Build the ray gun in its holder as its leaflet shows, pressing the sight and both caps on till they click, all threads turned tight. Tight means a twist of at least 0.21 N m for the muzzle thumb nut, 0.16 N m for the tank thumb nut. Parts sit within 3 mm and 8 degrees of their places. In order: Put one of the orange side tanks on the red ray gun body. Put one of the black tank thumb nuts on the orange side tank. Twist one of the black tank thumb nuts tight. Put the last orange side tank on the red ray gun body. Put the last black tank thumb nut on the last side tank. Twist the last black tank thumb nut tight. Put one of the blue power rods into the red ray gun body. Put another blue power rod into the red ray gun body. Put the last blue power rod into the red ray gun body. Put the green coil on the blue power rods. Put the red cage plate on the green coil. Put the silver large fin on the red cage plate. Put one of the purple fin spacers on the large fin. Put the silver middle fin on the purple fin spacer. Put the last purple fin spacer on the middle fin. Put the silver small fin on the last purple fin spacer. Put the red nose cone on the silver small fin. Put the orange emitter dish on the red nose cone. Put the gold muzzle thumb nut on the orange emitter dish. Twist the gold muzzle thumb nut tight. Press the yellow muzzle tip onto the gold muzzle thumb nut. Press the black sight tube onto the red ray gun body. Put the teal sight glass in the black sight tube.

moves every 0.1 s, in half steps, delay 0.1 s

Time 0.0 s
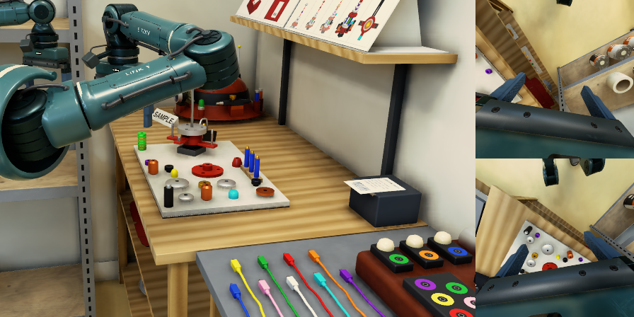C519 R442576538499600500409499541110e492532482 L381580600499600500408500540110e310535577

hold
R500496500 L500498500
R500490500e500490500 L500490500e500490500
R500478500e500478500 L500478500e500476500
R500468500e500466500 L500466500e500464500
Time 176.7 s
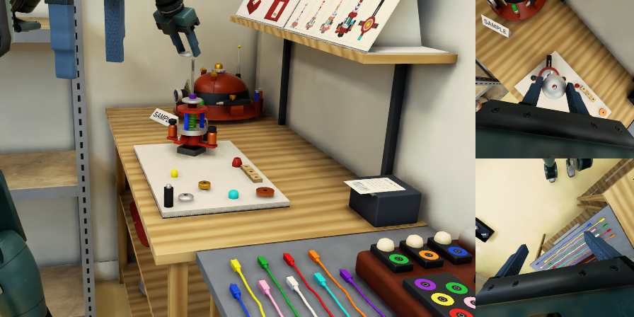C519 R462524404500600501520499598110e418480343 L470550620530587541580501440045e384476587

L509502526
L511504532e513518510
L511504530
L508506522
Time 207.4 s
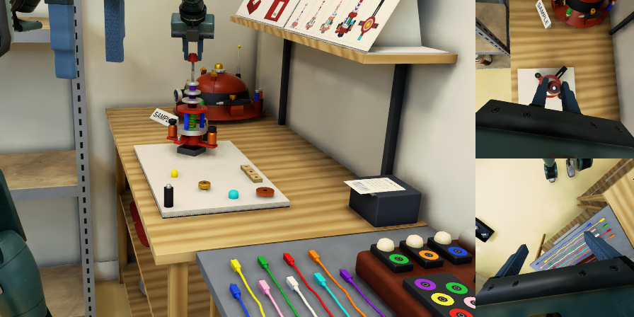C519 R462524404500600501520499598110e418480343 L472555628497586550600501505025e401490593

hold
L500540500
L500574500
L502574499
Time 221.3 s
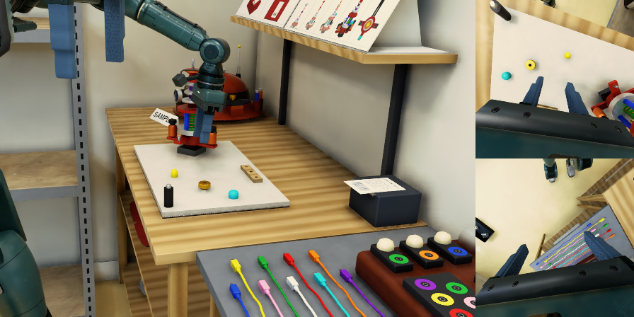C519 R462524404500600501520499598110e418480343 L482599572487599495458499591044e423511591

L510534465504462492500
L509534467505462493500
L508534465505462493500
L509534467505464493500
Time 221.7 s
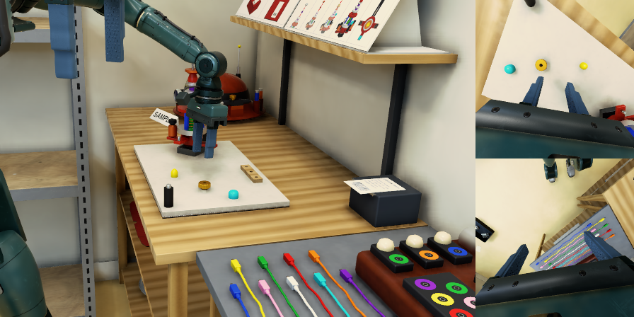C519 R462524404500600501520499598110e418480343 L483606565493600496436499576044e426515590

L509532467506464495500
L507528471506468495500e516516492
L505524478505474496500e515510493
L506520485503482497500
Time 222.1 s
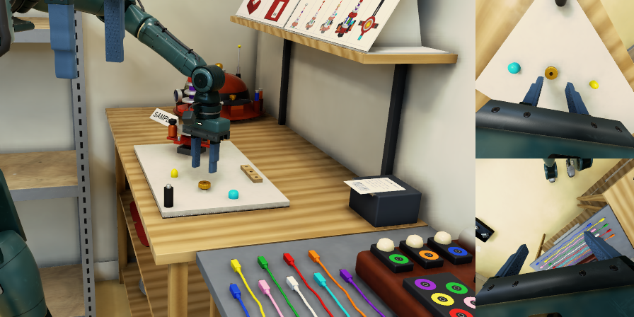C519 R462524404500600501520499598110e418480343 L485613558498600499419499559044e429519588

L502520490502490499500
L500518497502496499500
L499512498
L500506500
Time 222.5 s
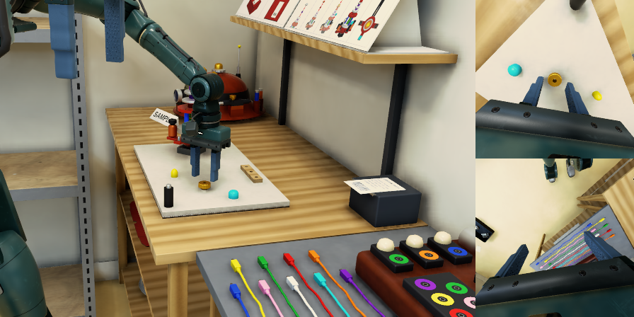C519 R462524404500600501520499598110e418480343 L485617557499600501415499553044e430521587

hold
hold
hold
L500512500
L500522500
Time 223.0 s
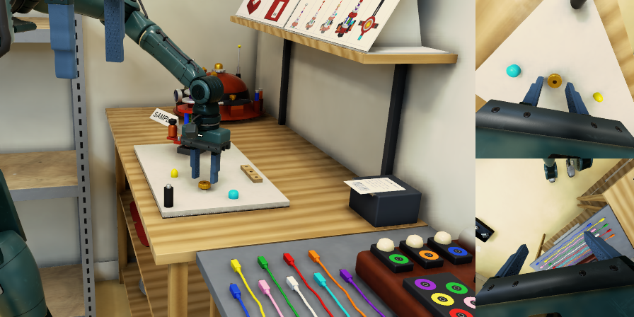C519 R462524404500600501520499598110e418480343 L485617557499600501415499553044e430521587

L500524500
L500518500
L500510500
hold
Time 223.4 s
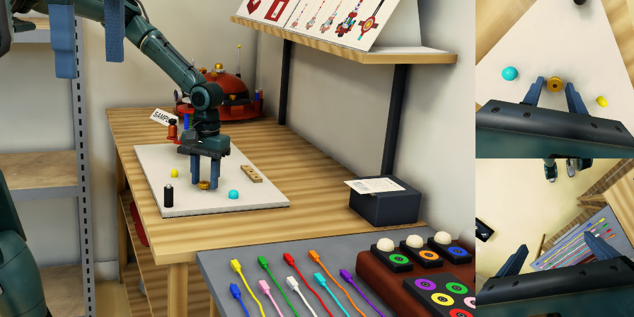C519 R462524404500600501520499598110e418480343 L485621557499600501415499553044e431523586

hold
L500500500500498500476
hold
L500500500500500500500
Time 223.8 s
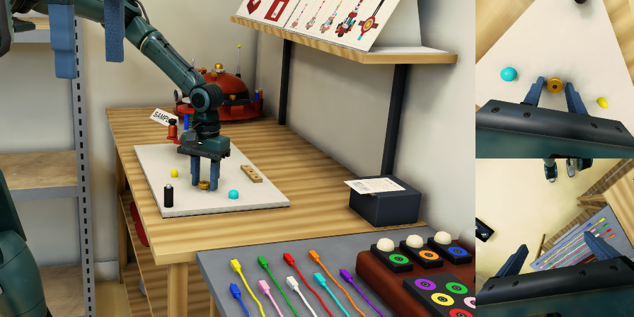C519 R462524404500600501520499598110e418480343 L485622557499600501415499553033e431523586

hold
L500498500
L498486501
L498470504500496500500
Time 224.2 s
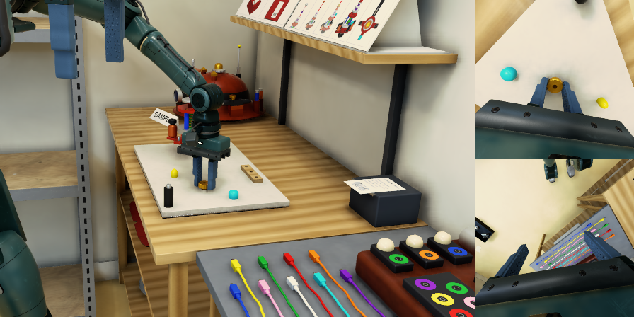C519 R462524404500600501520499598110e418480343 L485621557499600501415499553029e431523586

L497458518500490500500
L493452532500482500500
L488442551500472500500
L484432562500464500500
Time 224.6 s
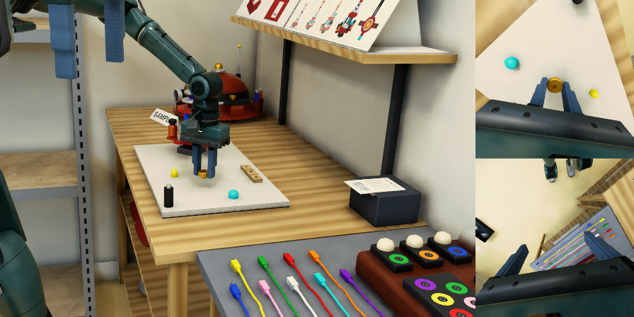C519 R462524404500600501520499598110e418480343 L484612562499600501410499544029e426516589

L483426568500460500500
L483424571500460500500
L483426571500462500500
L483424571500460500500
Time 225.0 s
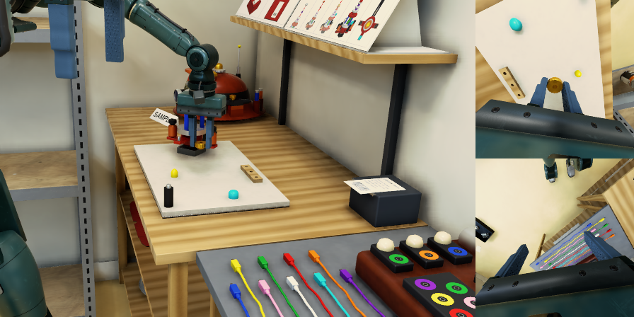C519 R462524404500600501520499598110e418480343 L481597576499600501402499517029e417504593

L483426571500460500500
L483424571500460500500
L482426569500460500500
L483426571500460500500
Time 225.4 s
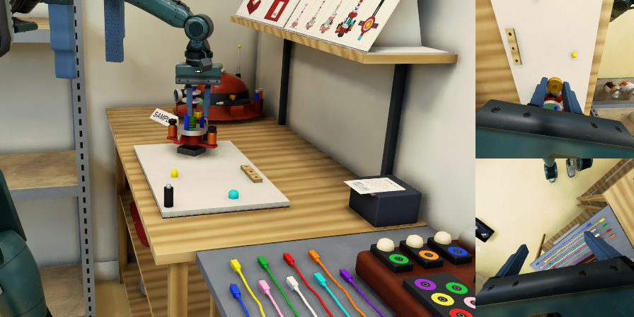C519 R462524404500600501520499598110e418480343 L478581591500600501401500488029e408495593

L485426570500460500500
L485426570500462500500
L483424571501462502500e479492499
L482426569501460502500
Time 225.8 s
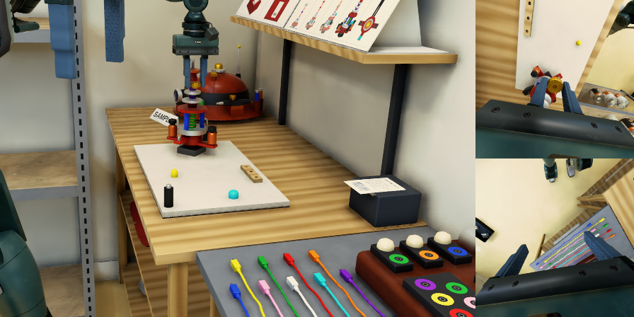C519 R462524404500600501520499598110e418480343 L475565606499600500408500461029e403491593

L482426569500460500500
L483428568500462500500
L487432563500464500500
L488444554500468500500
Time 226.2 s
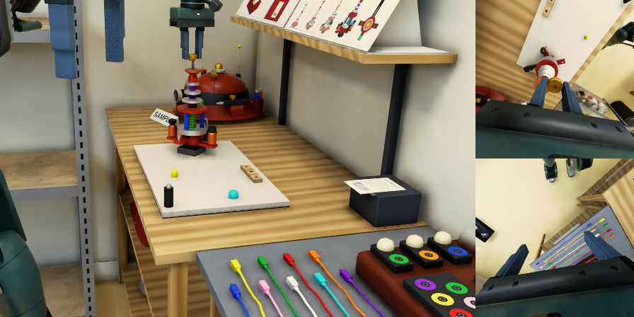C519 R462524404500600501520499598110e418480343 L472550620499600500423500436029e402490593

L491466539500476500500
L493490526501480502500
L497516515501482502500
L499534506500484500500
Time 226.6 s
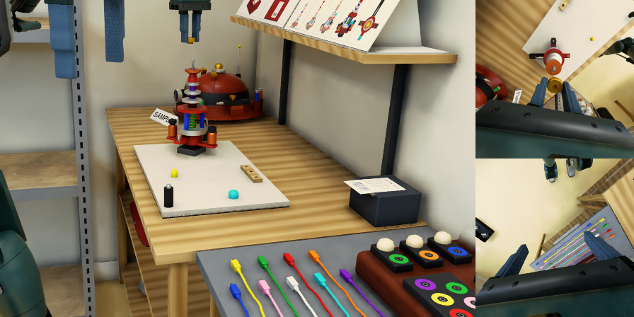C519 R462524404500600501520499598110e418480343 L470544628499600500436499423029e403490593

L500538500
L500528500
L500516500
hold
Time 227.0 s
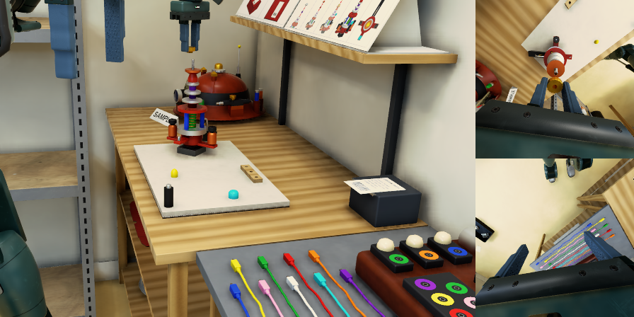C519 R462524404500600501520499598110e418480343 L470551628499600500440499420029e404491593

hold
hold
hold
L508500494
L514504489500498500500
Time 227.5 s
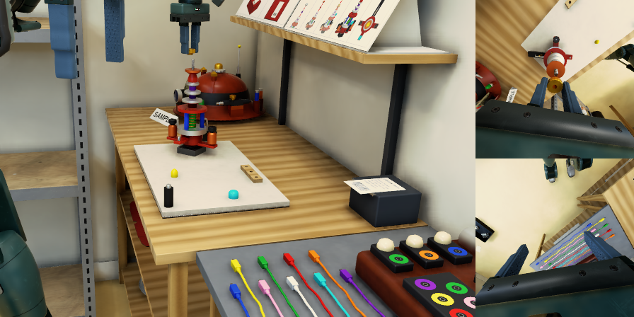C519 R462524404500600501520499598110e418480343 L470551628499600500440500420029e404491593

L514508489
L508510494
L502510499
L500514500
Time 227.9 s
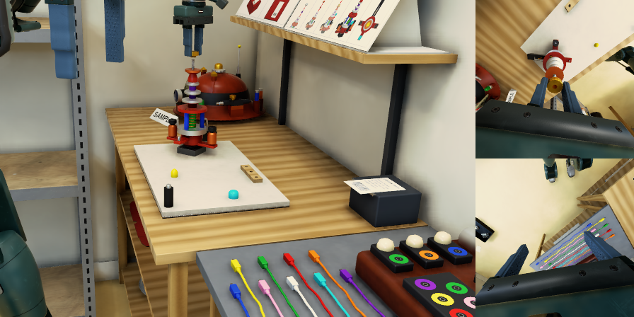C519 R462524404500600501520499598110e418480343 L472553626499600500441499420029e405492593

L500532500
L501546502
L500536500
hold
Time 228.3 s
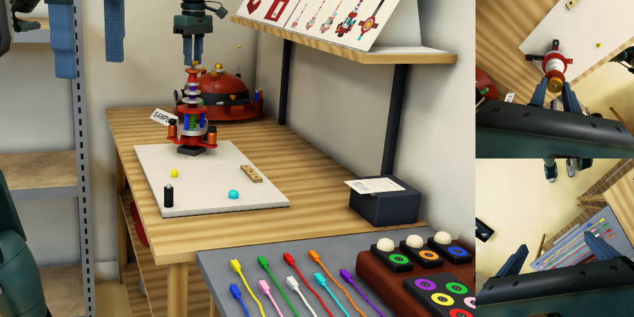C519 R462524404500600501520499598110e418480343 L472560626499600500441500420029e406493593

hold
hold
L500504500500546500500
L500504500500592500500
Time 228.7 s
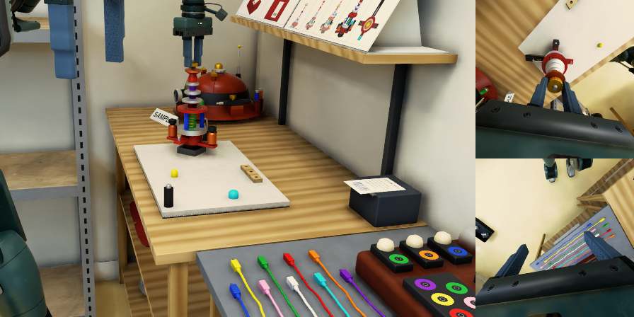C519 R462524404500600501520499598110e418480343 L472560626499600500432500426029e406493593

L500504500500614500500
L500504500500616500500
L500504500500616500500
L500502500500618500500
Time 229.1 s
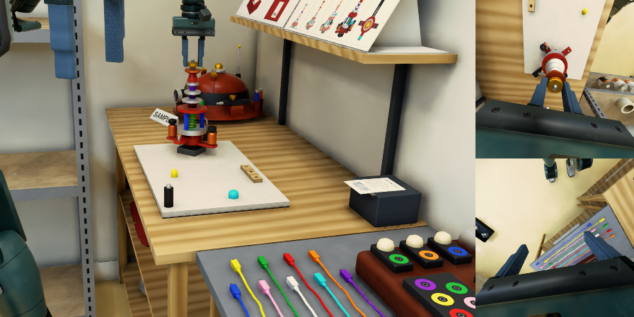C519 R462524404500600501520499598110e418480343 L472560626499600500400499499029e406493594

L500502500500618500500
L500502500500616500500
L499502498500616500500
L499502498500616500500
